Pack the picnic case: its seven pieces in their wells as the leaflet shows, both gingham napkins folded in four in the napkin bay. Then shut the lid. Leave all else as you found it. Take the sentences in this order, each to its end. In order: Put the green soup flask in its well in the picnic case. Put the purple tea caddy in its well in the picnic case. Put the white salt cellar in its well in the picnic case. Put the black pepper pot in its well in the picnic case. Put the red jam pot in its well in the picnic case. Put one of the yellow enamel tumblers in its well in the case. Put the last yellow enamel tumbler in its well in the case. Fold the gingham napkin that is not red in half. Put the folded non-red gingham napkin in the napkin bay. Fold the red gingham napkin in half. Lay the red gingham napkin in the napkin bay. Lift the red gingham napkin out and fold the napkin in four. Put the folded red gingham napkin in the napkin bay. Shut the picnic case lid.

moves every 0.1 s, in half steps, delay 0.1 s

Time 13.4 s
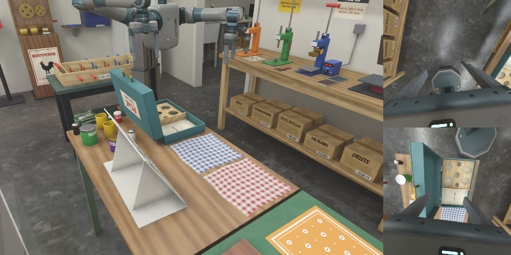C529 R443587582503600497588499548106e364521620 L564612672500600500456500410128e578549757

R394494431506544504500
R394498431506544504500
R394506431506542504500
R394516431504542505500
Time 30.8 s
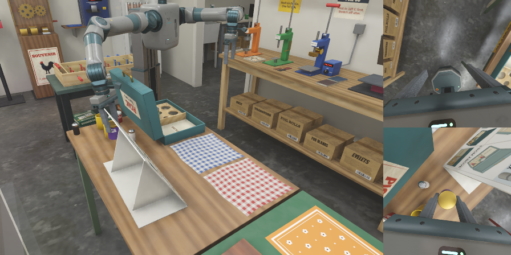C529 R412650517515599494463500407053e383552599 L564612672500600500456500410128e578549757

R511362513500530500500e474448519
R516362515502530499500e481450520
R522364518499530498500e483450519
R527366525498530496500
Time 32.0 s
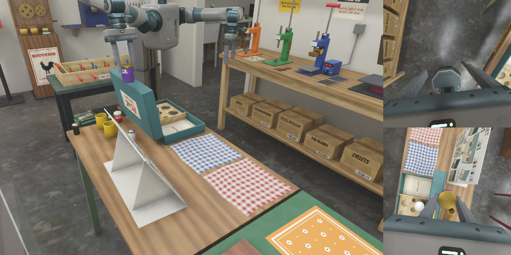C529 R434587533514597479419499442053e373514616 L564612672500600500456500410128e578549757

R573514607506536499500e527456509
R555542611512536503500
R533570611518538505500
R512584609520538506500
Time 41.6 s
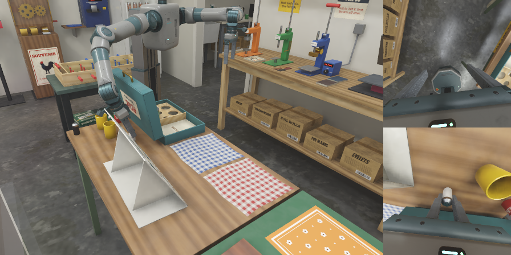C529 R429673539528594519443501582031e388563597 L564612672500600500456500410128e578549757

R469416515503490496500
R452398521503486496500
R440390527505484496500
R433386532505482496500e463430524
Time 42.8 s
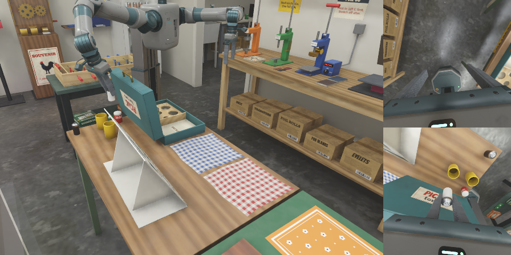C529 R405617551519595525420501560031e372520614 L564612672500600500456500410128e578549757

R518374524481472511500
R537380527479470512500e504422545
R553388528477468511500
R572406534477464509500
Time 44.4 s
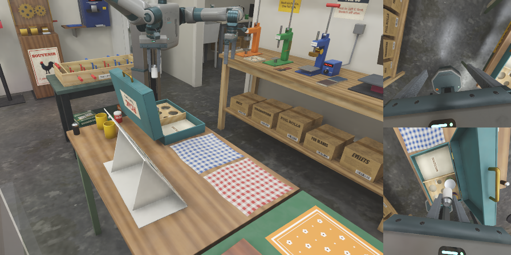C529 R457604580496599515402499479031e390506610 L564612672500600500456500410128e578549757

R546610545515462504500e556598436
R532606538513462505500e553596444
R521602530512464503500
R510600522511466504500
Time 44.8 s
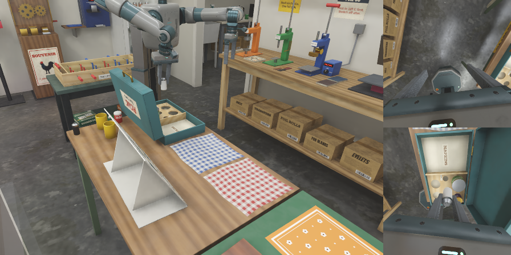C529 R466623588488597522410499457031e401522599 L564612672500600500456500410128e578549757

R502606519509466505500e587526474
R499612516506466504500e608510479
R496618511505468502500e606522480
R495616507503474501500e586542481
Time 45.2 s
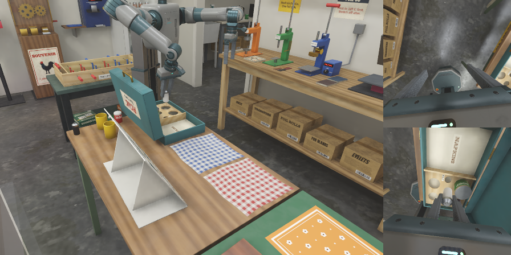C529 R467645591478594525423499436031e419529593 L564612672500600500456500410128e578549757

R495598503e563550483
R496572502499494498500e541540489
R498536501e522524494
R499512503
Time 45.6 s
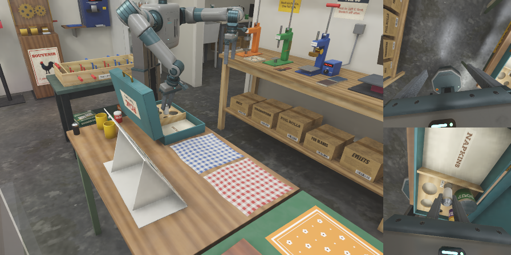C529 R466662591475594524429500430031e428536591 L564612672500600500456500410128e578549757

hold
hold
hold
hold
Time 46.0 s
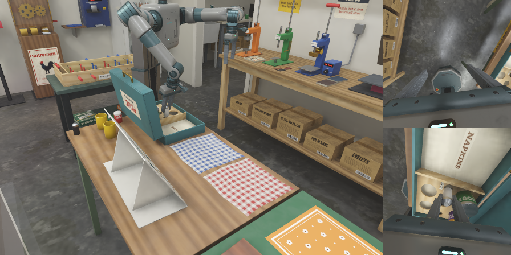C529 R467663592476594524429500430031e427536591 L564612672500600500456500410128e578549757

hold
R498498501
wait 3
R499502503
R499508503
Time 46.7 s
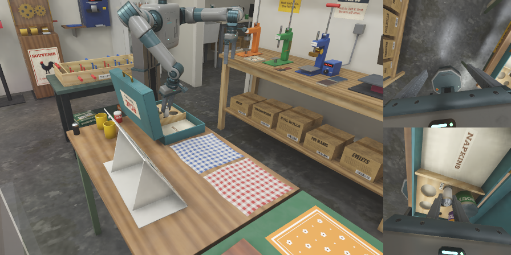C529 R467663591476594524429500430031e428536591 L564612672500600500456500410128e578549757

R499512503
R499514503
R499520503
R497526504
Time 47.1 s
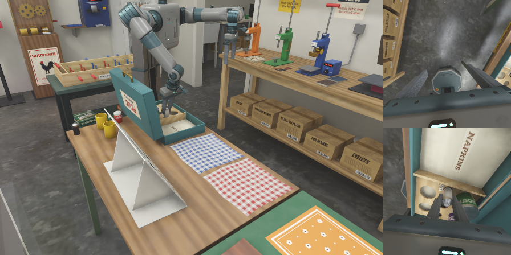C529 R467667591476594524429500430031e430538590 L564612672500600500456500410128e578549757

R499528503
R499526503
R499516503
hold
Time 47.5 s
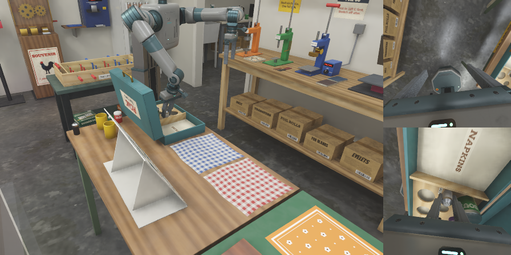C529 R467671591476594524429500430031e432540590 L564612672500600500456500410128e578549757

hold
hold
R499498503500500500513
hold
hold
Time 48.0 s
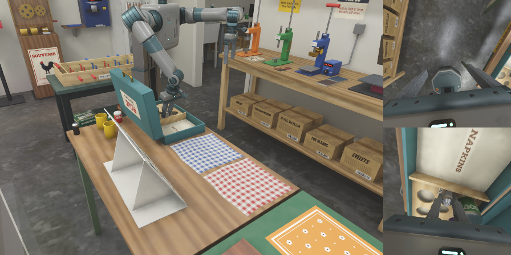C529 R467672591476594524429500430044e432541590 L564612672500600500456500410128e578549757

hold
R499492503
R499468503
R497440504
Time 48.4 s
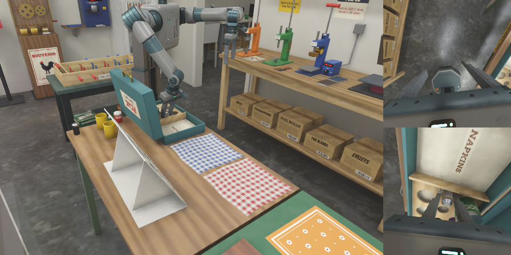C529 R467672591476594524429500430044e432541590 L564612672500600500456500410128e578549757

R497408508497502499500
R494388512497504499500e435450513
R487382515496504497500e417460516
R480388514497506499500e416464518
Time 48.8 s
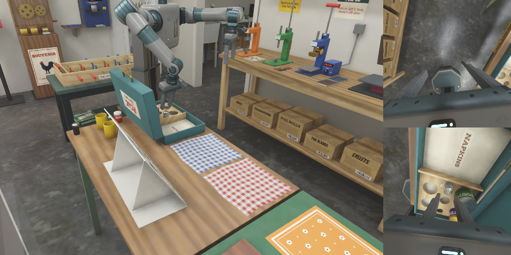C529 R466656592478595523428500431044e424533592 L564612672500600500456500410128e578549757

R470394512497506499500e440440527
R459396506498506501500e464406537
R448392503498506501500e469396546
R437390499500506500500e454406551
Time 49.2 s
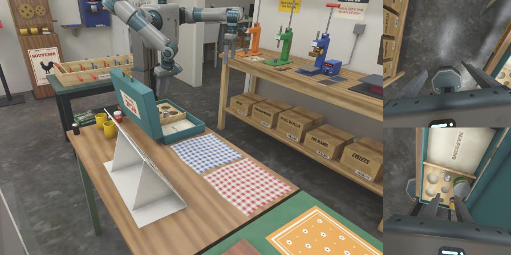C529 R461637593480596522426500433044e410523596 L564612672500600500456500410128e578549757

R429388494501506502500e439422554
R421390487501506502500e436432555
R414394483501506502500e439438558
R411400481501506502500
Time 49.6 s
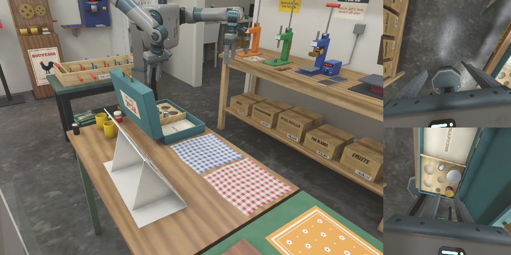C529 R447616591482596522423500437044e396504610 L564612672500600500456500410128e578549757

R405406477502506504500
R400414472
R393424467502504504500
R386438461501504502500
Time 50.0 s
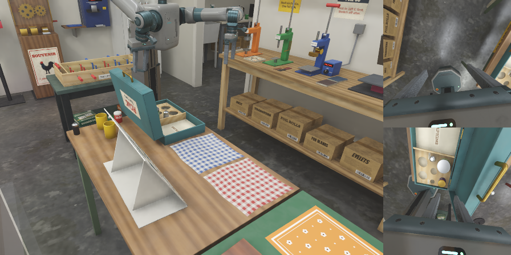C529 R432603587482596524421500439044e388497618 L564612672500600500456500410128e578549757

R382458457499504503500
R379482451498504501500
R380504449
R382526448498502501500
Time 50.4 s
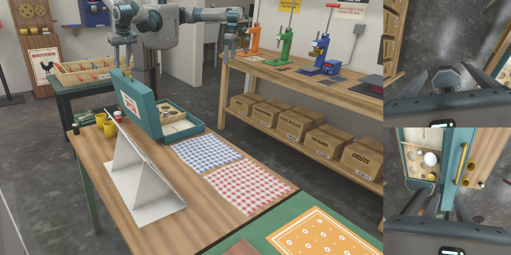C529 R409597578484596524419501441044e376496626 L564612672500600500456500410128e578549756

R386542448496502502500
R394558449496502500500e488536479
R398568449496502500500e492540475
R402576452496502500500
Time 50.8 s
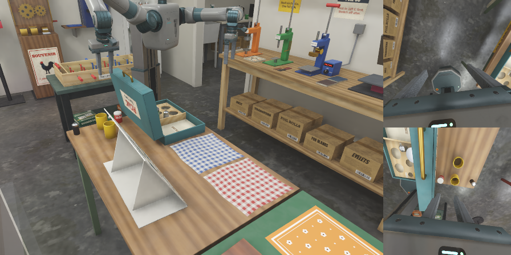C529 R393605570485596524418501443044e373501625 L564612672500600500456500410128e578549757

R407582454494504501500
R410586455494504501500
R411590458493506499500
R413594462493506499500
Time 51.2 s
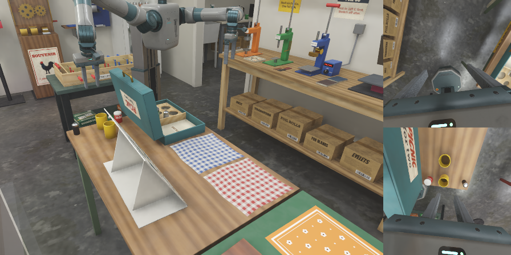C529 R376619561486597522417501445044e370511620 L564612672500600500456500410128e578549757

R417598466493508499500
R419600470493510499500
R422602475492512497500
R426606480490514498500
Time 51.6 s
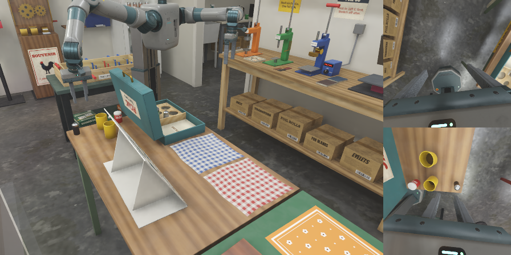C529 R362637555490597520414501450044e368524615 L564612672500600500456500410128e578549757

R436604486490514498500
R454592491493512499500
R470568497494508501500
R485538501
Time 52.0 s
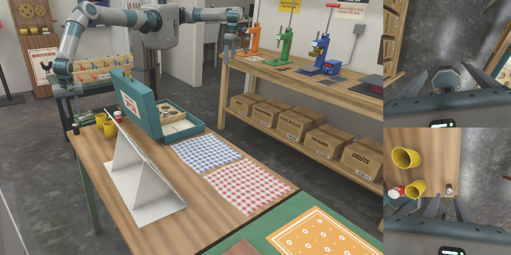C529 R352655552493598517410501457044e368537610 L564612672500600500456500410128e578549757

hold
hold
R499498503
hold
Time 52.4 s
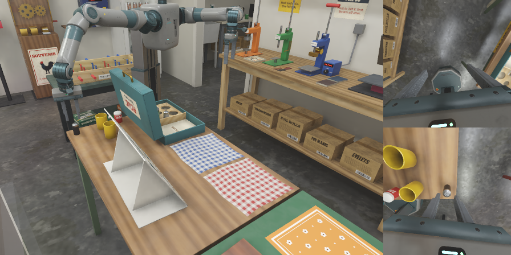C529 R351659553493598516409500458044e369540609 L564612672500600500456500410128e578549757

hold
hold
hold
R500498504
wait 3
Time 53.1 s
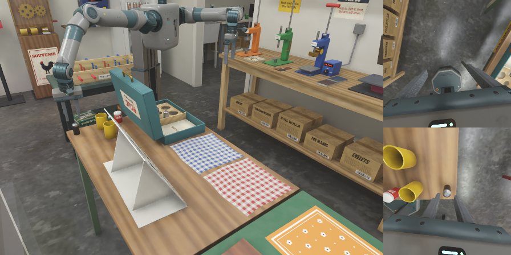C529 R351659553492599515409500458044e369541609 L564612672500600500456500410128e578549757

R499498503500502500518
hold
hold
hold
R499504503
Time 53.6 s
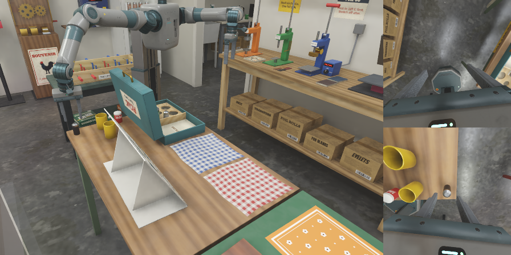C529 R351659553493598516409500459062e369541609 L564612672500600500456500410128e578549757

R498524505
R497548508
R498562510
R497562508
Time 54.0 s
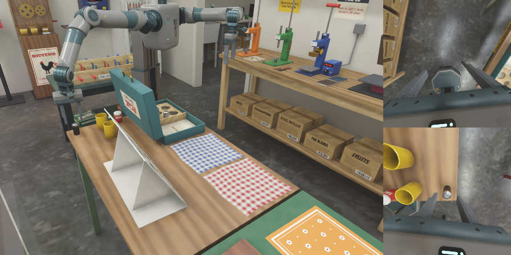C529 R351665553493598516409500459062e370543608 L564612672500600500456500410128e578549757

R497550508
R496534506500500500500
R498518505
hold
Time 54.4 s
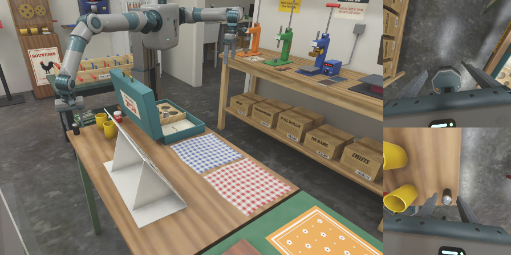C529 R350674554493598516409500459062e373551605 L564612672500600500456500410128e578549757

hold
hold
R501496502500500500460
R501496502500500500460
R499496503500500500460
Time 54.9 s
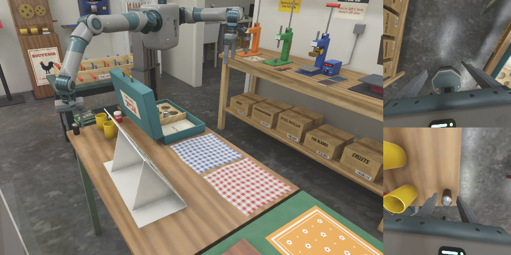C529 R350674554493598516409500459062e373551605 L564612672500600500456500410128e578549757

hold
hold
hold
R499498503500500500460
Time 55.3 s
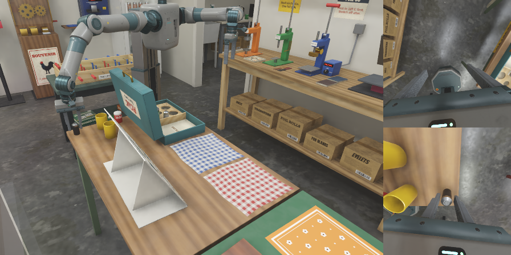C529 R350674554493598516409500459031e373551605 L564612672500600500456500410128e578549757

R501498502500500500490
R502494504500500500490
R502480504500500500490
R503460505
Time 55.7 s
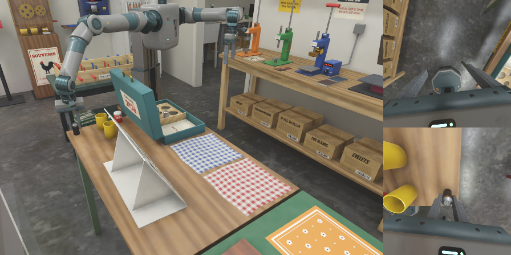C529 R350673554493598516409500459031e373550605 L564612672500600500456500410128e578549757

R509432509503500501500e478458519
R519408513505502502500
R531390518511504504500
R542380522513504505500
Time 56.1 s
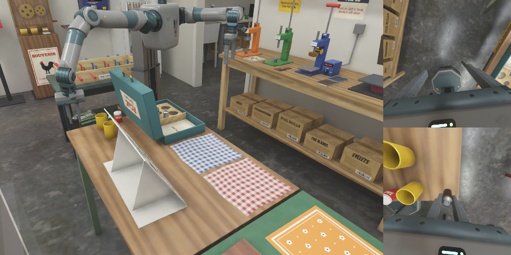C529 R353659555491598519409500459031e369540609 L564612672500600500456500410128e578549757

R552378526516504506500
R557380530519502507500
R560384533519502507500
R562386537518502505500
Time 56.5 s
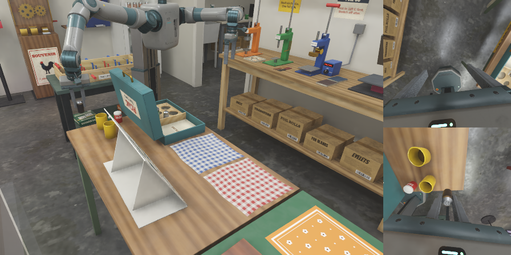C529 R363638560487595528408499461031e369527612 L564612672500600500456500410128e578549757

R565388538515502504500
R568388540515502504500e510450517
R570392544513502505500
R572396548512500503500
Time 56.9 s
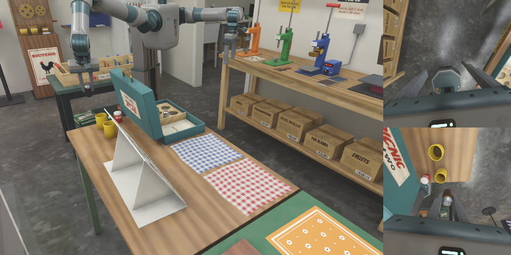C529 R375619566484592536408499461031e371516616 L564612672500600500456500410128e578549757

R575400550510500502500
R579402553509498500500
R582408556507498501500
R585416561507498501500
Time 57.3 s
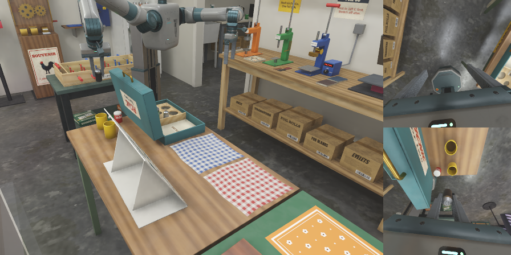C529 R389602575482590540408499460031e374505621 L564612672500600500456500410128e578549757

R592426567
R596442571
R600462574501502497500
R602490578498504496500
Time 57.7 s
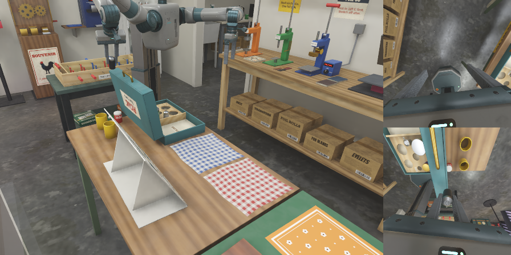C529 R405591586480589541409499459031e377496625 L564612672500600500456500410128e578549757

R599522577496506495500
R594550575495506494500
R583574571492508493500
R573590565491506491500
